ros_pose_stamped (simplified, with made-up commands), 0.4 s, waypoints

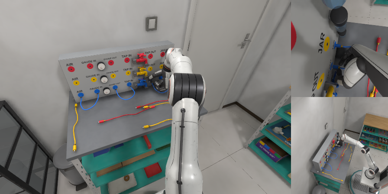R 773 -247 41, 50 65 -56, -10 -60 -79, 4, tips 22 47 155, 25 84 156, 9 61 105, -14 57 93, -30 56 84. Base. Head -23 38. Camera 21 121 586, 72 -31 -62, -40 -92 0
pose: {position: {x: 0.7725, y: -0.2469, z: 0.0413}, orientation: {x: -0.869, y: 0.161, z: -0.213, w: 0.416}}
gripper: {position: 0.0042}
thumb: {thumb_x: 0.0222, thumb_y: 0.0471, thumb_z: 0.1551}
index: {index_x: 0.0254, index_y: 0.0840, index_z: 0.1563}
middle: {middle_x: 0.0091, middle_y: 0.0613, middle_z: 0.1051}
ring: {ring_x: -0.0141, ring_y: 0.0572, ring_z: 0.0935}
little: {little_x: -0.0300, little_y: 0.0557, little_z: 0.0843}
base: {forward: 0.0000, left: 0.0000, turn_left: 0.000}
head: {pan: -0.409, tilt: 0.672}

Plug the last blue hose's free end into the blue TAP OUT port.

pose: {position: {x: 0.7729, y: -0.2463, z: 0.0419}, orientation: {x: -0.870, y: 0.162, z: -0.213, w: 0.414}}
gripper: {position: 0.0000}
thumb: {thumb_x: 0.0244, thumb_y: 0.0516, thumb_z: 0.1551}
index: {index_x: 0.0265, index_y: 0.0781, index_z: 0.1571}
middle: {middle_x: 0.0091, middle_y: 0.0614, middle_z: 0.1053}
ring: {ring_x: -0.0142, ring_y: 0.0579, ring_z: 0.0927}
little: {little_x: -0.0298, little_y: 0.0561, little_z: 0.0844}
base: {forward: 0.0003, left: 0.0000, turn_left: 0.000}
